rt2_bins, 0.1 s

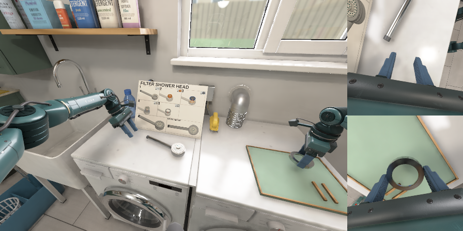R 460 -529 77, 0 -1 -100, 74 -67 0, 76. L 608 214 87, -11 -44 -89, -98 22 1, 40. Base. Camera 118 1 511, 84 1 -55, 1 -100 0

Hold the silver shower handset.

0 132 147 129 127 129 143 92 128 128 128 128 128 128 163 128 128 128
